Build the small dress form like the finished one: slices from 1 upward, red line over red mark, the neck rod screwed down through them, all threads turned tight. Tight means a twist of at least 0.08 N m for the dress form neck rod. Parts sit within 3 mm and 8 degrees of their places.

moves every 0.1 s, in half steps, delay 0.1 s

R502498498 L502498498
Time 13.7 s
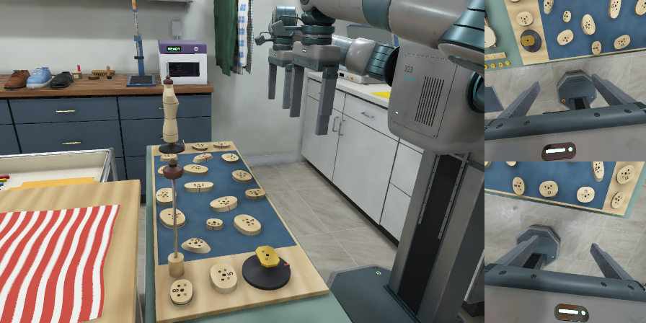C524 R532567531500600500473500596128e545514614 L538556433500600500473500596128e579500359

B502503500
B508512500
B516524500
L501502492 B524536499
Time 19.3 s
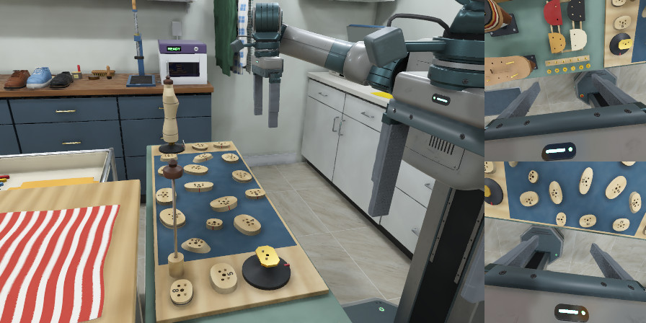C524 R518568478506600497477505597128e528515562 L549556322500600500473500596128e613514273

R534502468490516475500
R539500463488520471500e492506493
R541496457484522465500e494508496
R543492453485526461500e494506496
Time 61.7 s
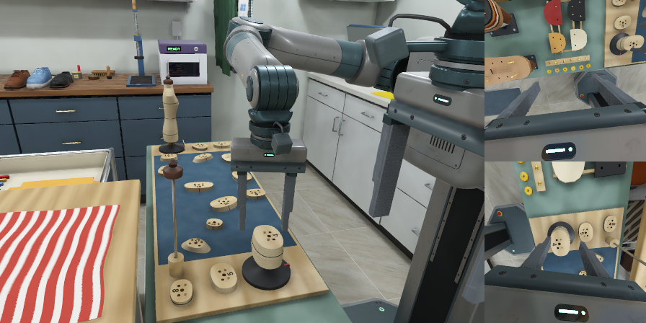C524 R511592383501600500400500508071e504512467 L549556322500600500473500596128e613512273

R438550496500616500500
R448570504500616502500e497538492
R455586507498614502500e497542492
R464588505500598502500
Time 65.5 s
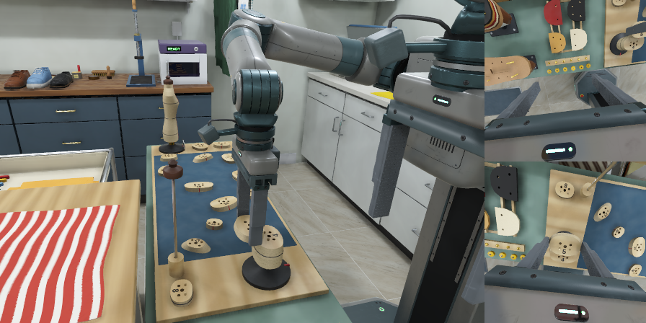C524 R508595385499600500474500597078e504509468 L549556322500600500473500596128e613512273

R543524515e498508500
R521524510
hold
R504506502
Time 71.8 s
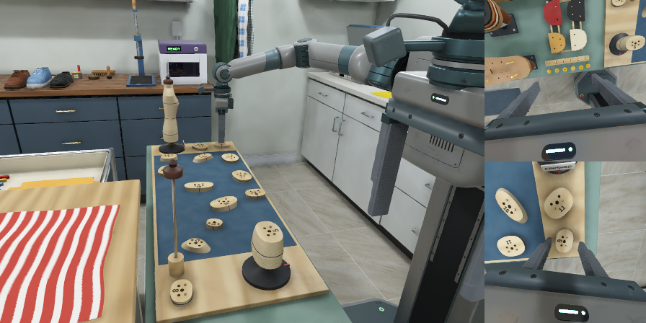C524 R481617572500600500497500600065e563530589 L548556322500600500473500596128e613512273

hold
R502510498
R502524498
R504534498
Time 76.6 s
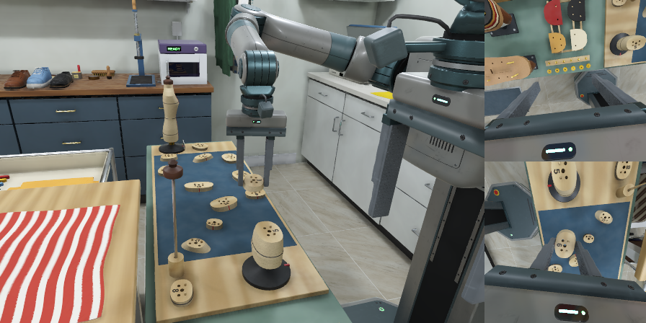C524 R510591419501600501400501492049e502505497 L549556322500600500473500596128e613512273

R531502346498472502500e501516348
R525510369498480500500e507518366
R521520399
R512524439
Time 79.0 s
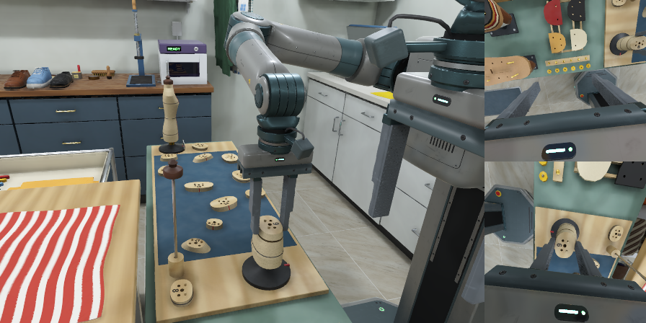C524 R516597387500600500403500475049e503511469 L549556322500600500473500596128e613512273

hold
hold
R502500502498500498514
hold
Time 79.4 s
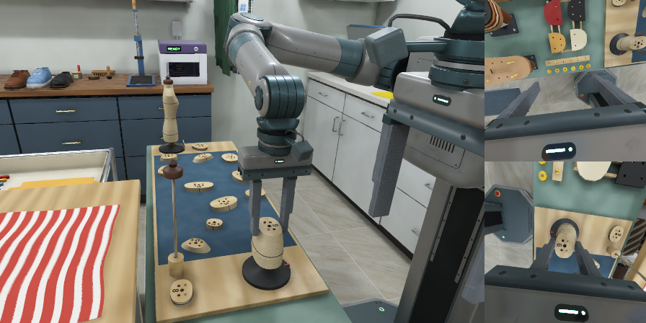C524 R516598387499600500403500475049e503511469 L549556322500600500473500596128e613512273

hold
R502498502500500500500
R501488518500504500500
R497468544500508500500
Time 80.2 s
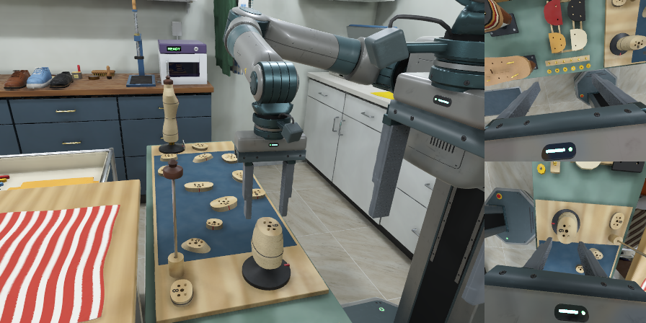C524 R512592401500600499401500489063e502506488 L549556322500600500473500596128e613512273

R432502640496572500500e508500645
R430510637496578500500
R428512633496582502500
R428516633498586502500
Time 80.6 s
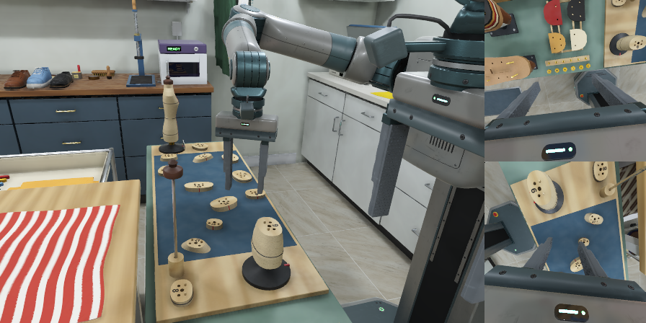C524 R502592421499600496403500525063e503506507 L549556322500600500473500596128e613512273

R427516631498590504505e530510612
R427518629498592504500e533512605
R427516627498594504503e535512597
R427516627498594504500e536516589
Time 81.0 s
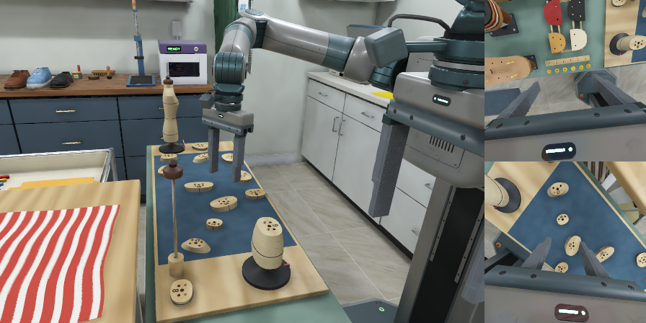C524 R487595446495600496434500575071e510509532 L549556322500600500473500596128e614512273

R427516629498596506504e536516581
R427516629500596506500e533514569
R427516629500596506503
R427518629502596506500
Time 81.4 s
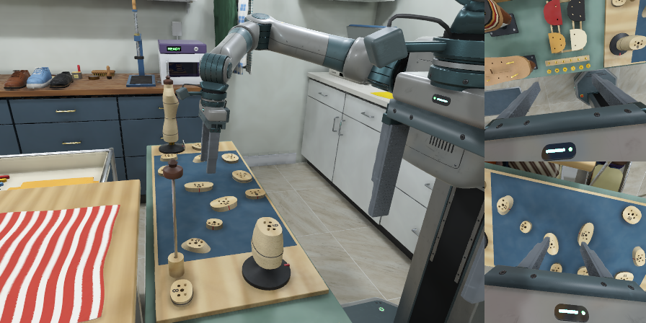C524 R475598468491600498485501599078e516511546 L549556322500600500473500596128e614512273

R427518629502594506500
R427518629504592506500e518516531
R425518631504590506500e514510523
R425520631504588506500
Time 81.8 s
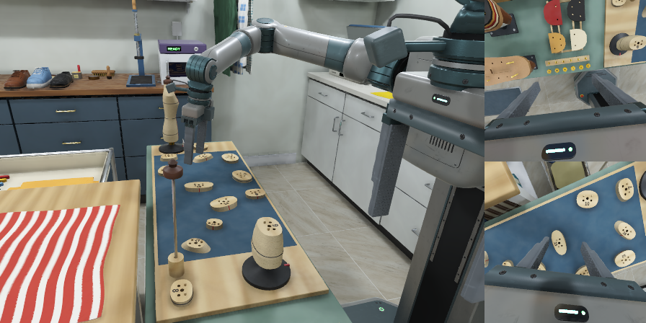C524 R463601487489599504533500594078e520514552 L549556322500600500473500596128e614512273

R424520633504584504500
R424522633504578504500
R424528635506570504500e489522489
R422534633506564504500e481526479
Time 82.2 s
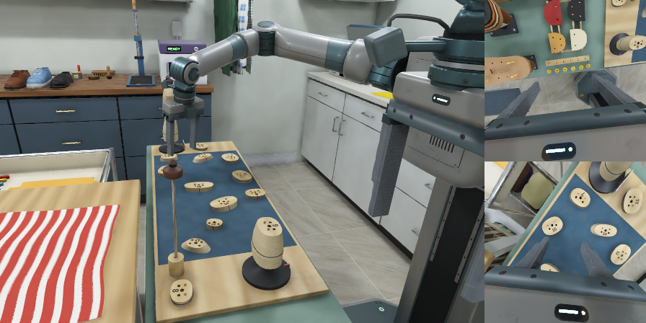C524 R448606513491599511579500562078e521518554 L549556322500600500473500596128e613512273

R430538617504552504500e474528470
R441540594504536502500e476534468
R457536563502520502500
R473528536
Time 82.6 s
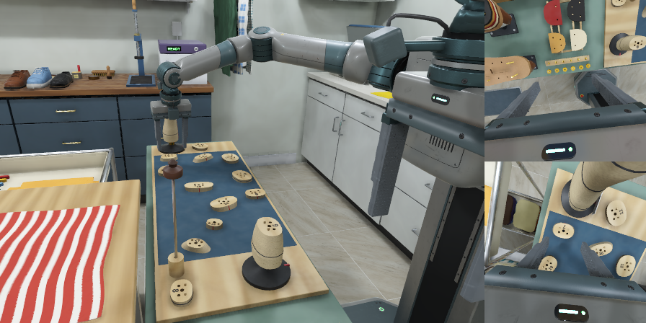C524 R437612532494599516593499536078e517523550 L548556322500600500473500596128e614512273

R487518517
hold
hold
hold
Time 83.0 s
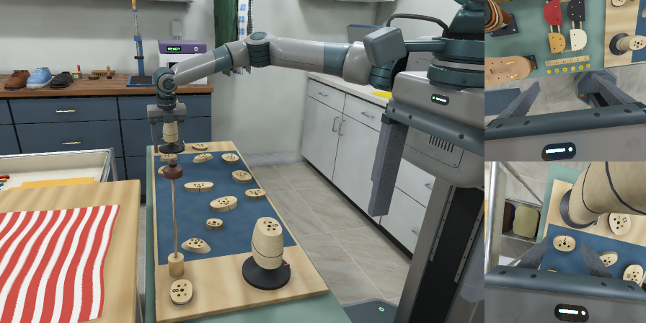C524 R434616536494599516594500534078e516525549 L549556322500600500473500596128e614512273

hold
hold
R502498496
hold
hold
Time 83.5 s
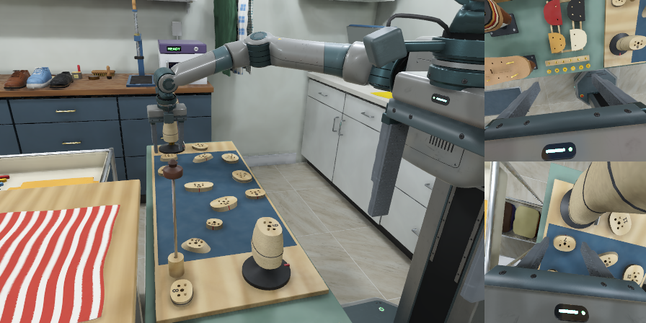C524 R434616535494598516594500534078e516525549 L548556322500600500473500596128e614512273

hold
hold
R504510498
R504524498
R504532500
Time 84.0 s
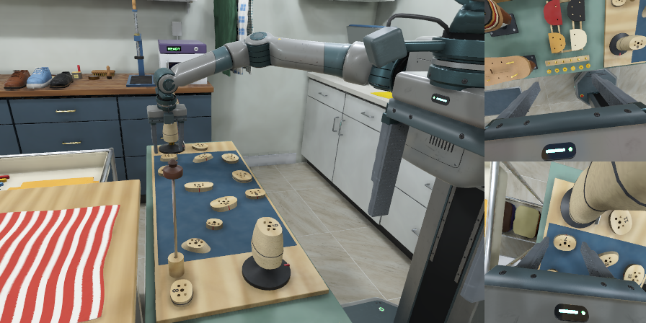C524 R434618535494599516594500534078e516525549 L549556322500600500473500596128e614512273

R502532500
R502524500
R502516500
R502508500
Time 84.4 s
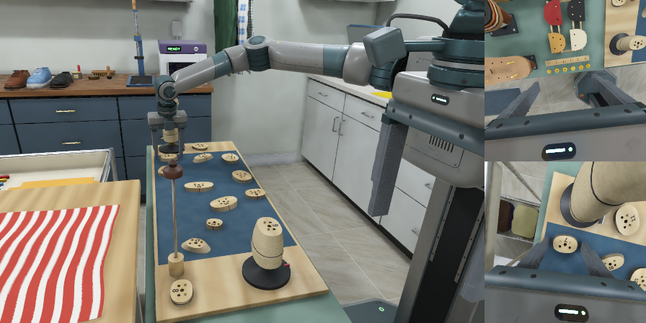C524 R434623535494599516594500534078e515528548 L548556322500600500473500596128e614512273

hold
R502500500500498500500
R502498500500498500481
hold
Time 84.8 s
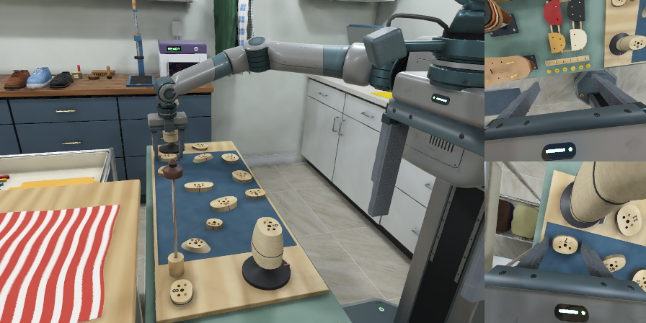C524 R434623535494599516594500535063e515529548 L549556322500600500473500596128e614512273

R502498500
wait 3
R507462490500496500500
R514428477500490500500
R530400446500468502500e518440523
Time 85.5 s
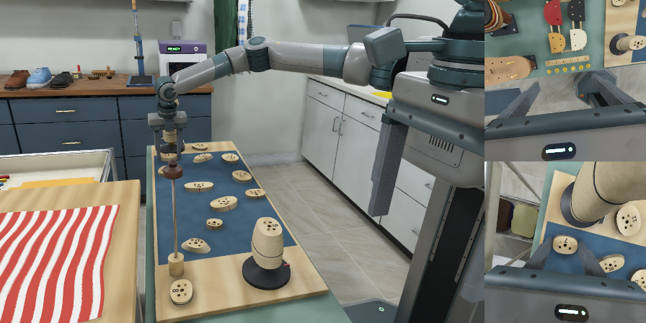C524 R434621534494598516593500536063e515528548 L548556322500600500473500596128e614512273

R546402415500444500500
R560416392500422500500
R565434380500410498500
R565454374500400498500e513472511
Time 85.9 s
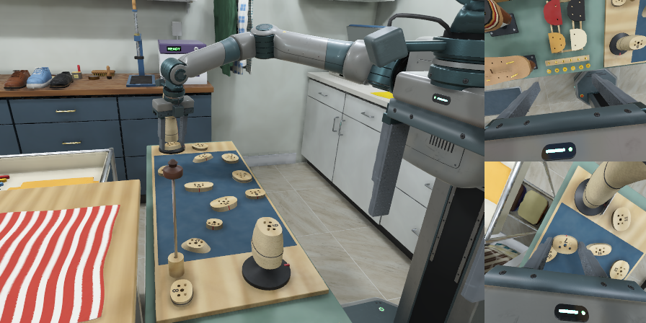C524 R443604518487598513572501570063e521517555 L549556322500600500473500596128e614512273

R565466374500394498500e506478502
R565474374500388498500e500482496
R565478378500386498500e496492494
R565482380500382498500e493496489
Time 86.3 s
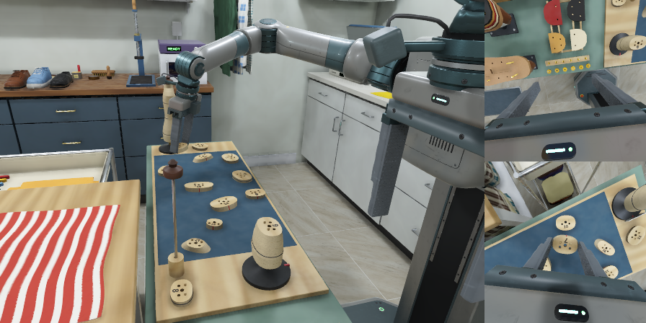C524 R453599497482598503516499599063e522513555 L549556322500600500473500596128e613512273

R565484382498382498500e489498485
R564486386498380498500e484498477
R562484388498380500500e480496471
R564484390500380500500e476500466
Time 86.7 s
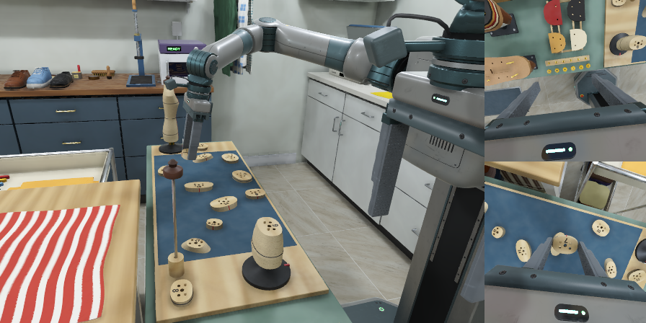C524 R464597477485598491448500585063e520513553 L549556322500600500473500596128e613512273

R564484390500380500500e471498456
R564484392500380500500e467500450
R564484394498378500500e464498439
R566484396498378498500
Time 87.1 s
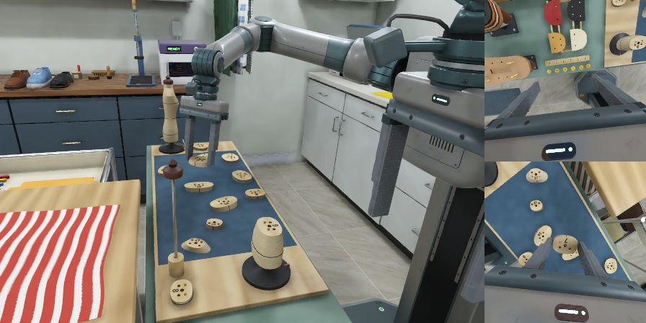C524 R474594458494598484405499530063e515512545 L549556322500600500473500596128e613512273

R566484396498380498500
R566484396500380500500
R566484394500382500500e457504401
R568484395500382500500e460498391
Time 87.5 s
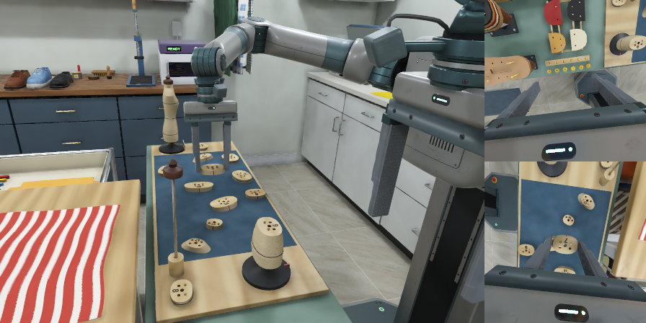C524 R484592443506598484405500469063e510513535 L549556322500600500473500596128e613512273

R570482393498384500500e462498381
R570482391498386500500e467500373
R570482387498388500500e472502364
R572484385498394500500e478502354
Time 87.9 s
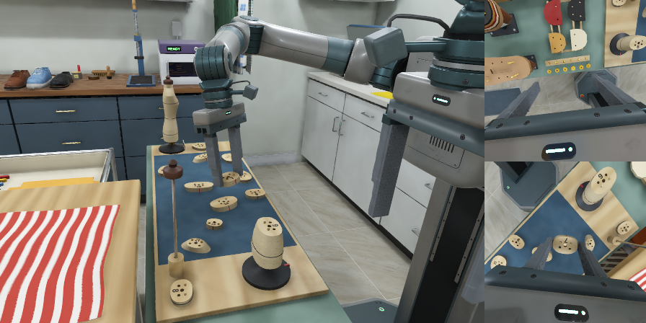C524 R497589421516598492454501411063e502512510 L549556322500600500473500596128e613512273

R573486379498398500500
R575492375498408500500
R573498375498418500500e503514342
R566510390498442500500e510512364
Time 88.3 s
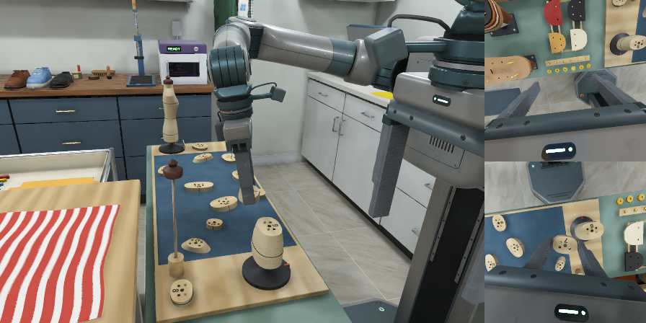C524 R508587403518598501503500400063e501512490 L549556322500600500473500596128e613512273

R552518413498464502500
R534522448
R518522473
R507514492
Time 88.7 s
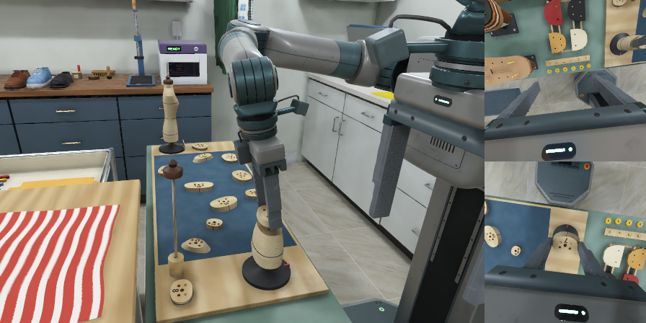C524 R516591388517598505525500403063e502514471 L549556321500600500473500596128e613512273

R502506500500500500500
hold
R502498502
hold
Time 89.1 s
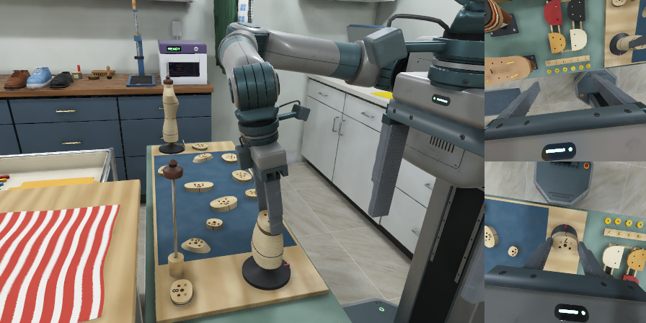C524 R516592387517598504525500403063e502516469 L549556322500600500473500596128e613512273

hold
hold
R500498504
R500498506
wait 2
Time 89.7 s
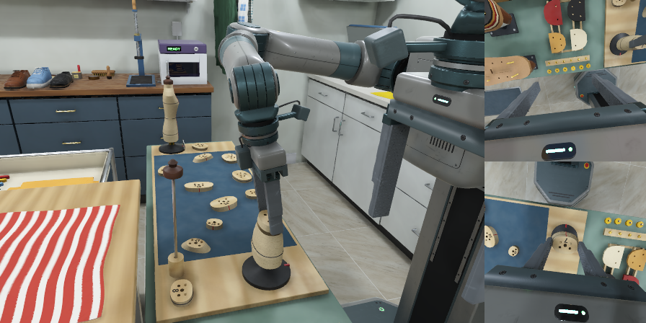C524 R516592388517598504525500403063e502516469 L549556322500600500473500596128e613512273

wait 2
R502500502
R502504502
R502508502
R502508502
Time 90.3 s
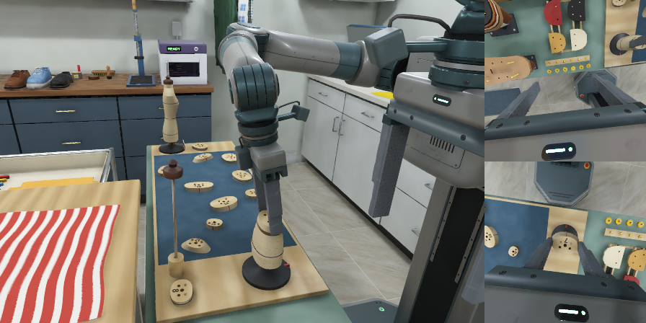C524 R516593388517598504525500403063e502516470 L549556322500600500473500596128e613512273

R502508502
R502506502
R502504504
hold
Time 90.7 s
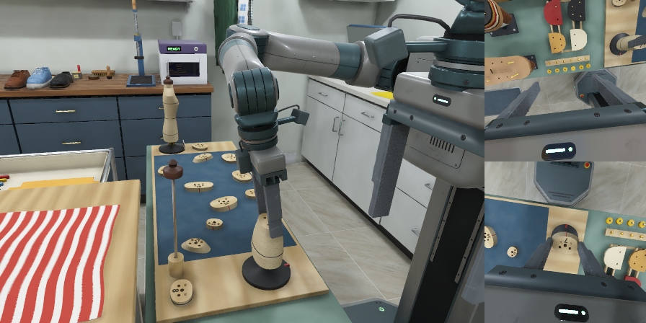C524 R516594388517598504525500403063e502517469 L549556322500600500473500596128e613512273

hold
R502502502500500500516
hold
R502500502
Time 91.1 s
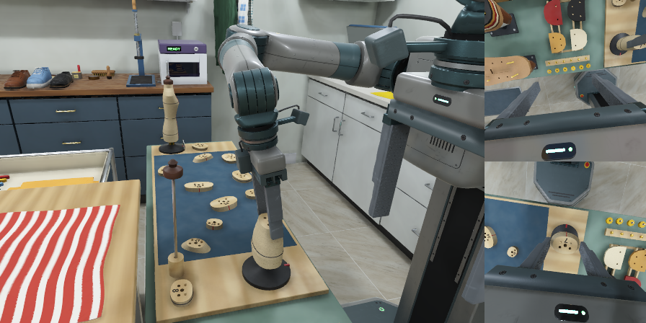C524 R516595388517598504525500403079e502517470 L549556322500600500473500596128e613512273

hold
R496486500
R484464495500502502500
R457462483500508506500
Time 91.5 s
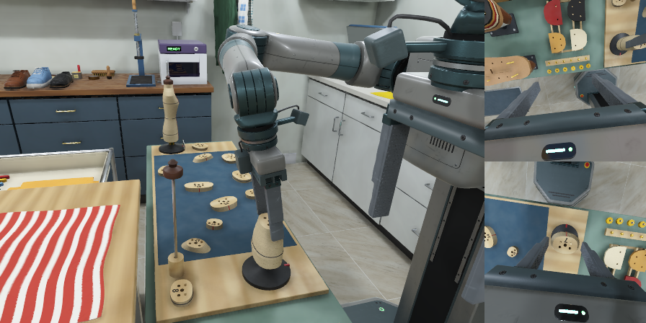C524 R515593387517598504524500403079e502517469 L549556322500600500473500596128e613512273

R420486466497516516500e508488471
R387522452496524526492e511500459
R368550444496532534500e512516443
R362566442495536538500e515530437
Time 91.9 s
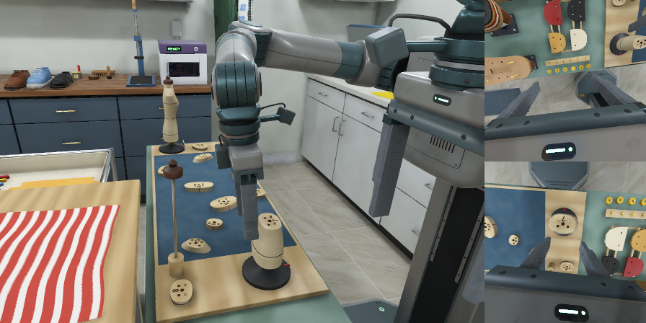C524 R499594380506600502512501401071e504515463 L549556322500600500473500596128e613512273

R364578444497536540500e519540427
R381584453497532536500e521546429
R414586468500522528500
R449576482499514518497
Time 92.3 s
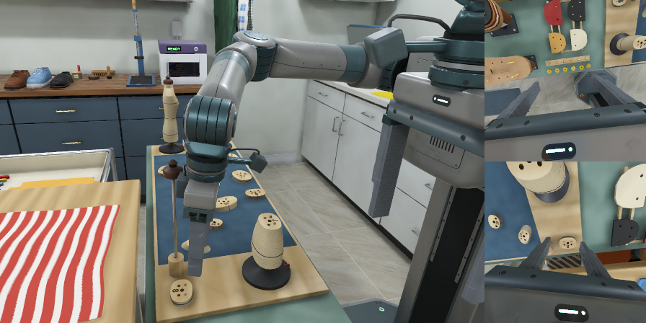C524 R480606372489599502495501400071e506520454 L549556322500600500473500596128e613512273

R476558494
R492534499
R500516502
hold
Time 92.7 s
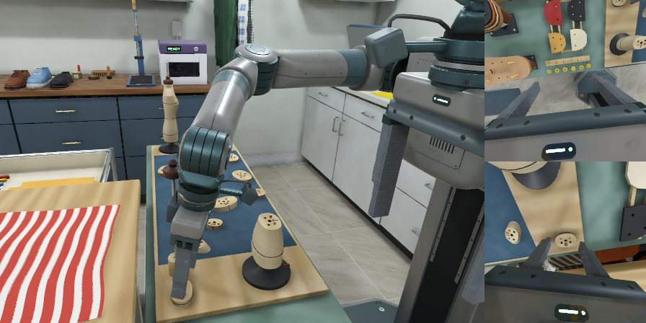C524 R475616370483599502490500400068e508528450 L549556322500600500473500596128e613512273

R502500502
hold
hold
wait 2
R502510502
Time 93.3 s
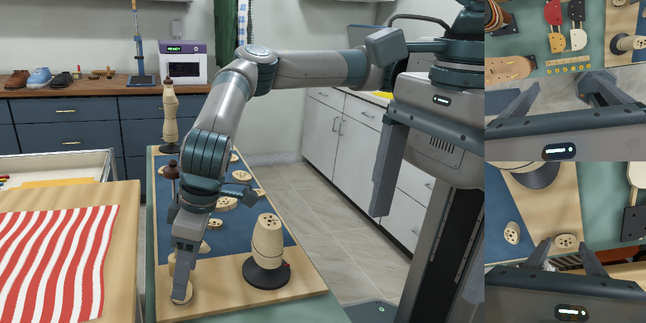C524 R475616370483599502490500400068e507528450 L549556322500600500473500596128e613512273

R502522502
R502532502
R502532502
R502526502
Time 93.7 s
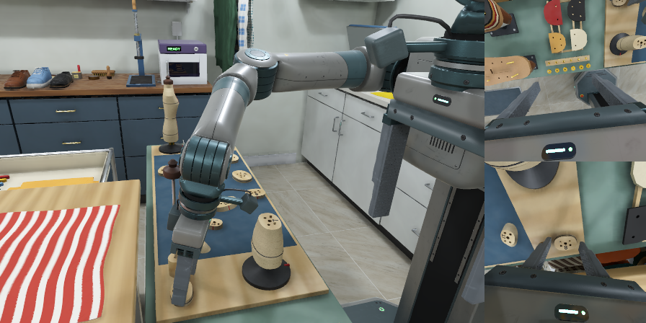C524 R475621370483599502490500400068e508531449 L549556322500600500473500596128e613512273

R502518502
hold
R502504502
hold
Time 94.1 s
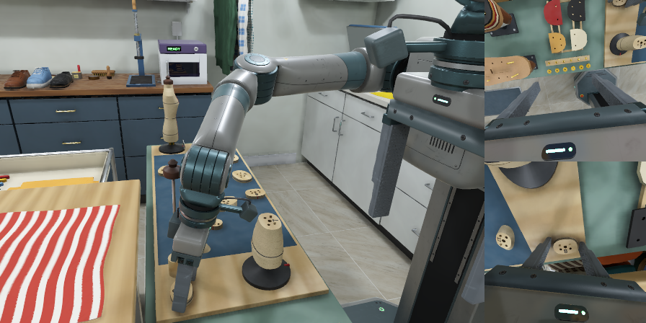C524 R475623370483599502490500400068e508533449 L549556322500600500473500596128e613512273

R502500502500498500485
hold
hold
hold
